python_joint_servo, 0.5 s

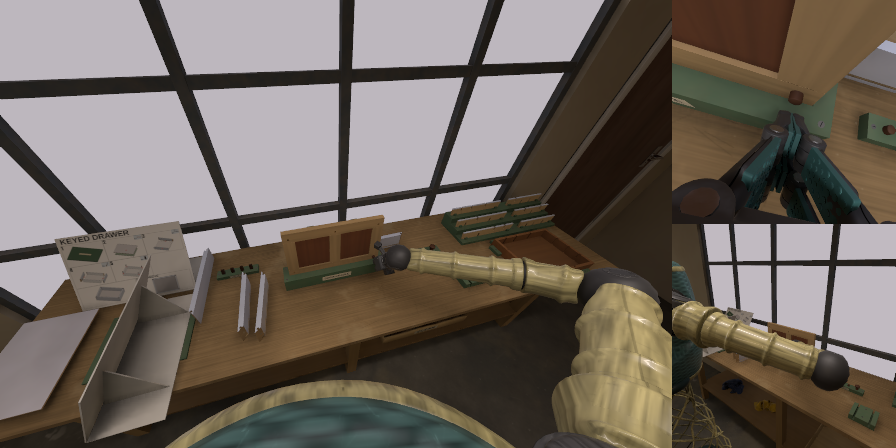R joints 66 57 87 113 37 55 63, 741 -236 898, 54 10 -83, 18 -98 0, 0. Torso joints 817. Base. Head -5 41. Camera 135 -8 1674, 75 -6 -66, -8 -100 0
arm.servo_j([1.148, 0.994, 1.518, 1.980, 0.646, 0.968, 1.101])
arm.gripper.move(0.000)
torso.move(0.817)
base.move(0.000, 0.000, 0.000)
head.move(-0.079, 0.714)

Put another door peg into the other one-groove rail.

arm.servo_j([1.135, 1.076, 1.581, 2.030, 0.803, 0.939, 1.317])
head.move(-0.082, 0.715)
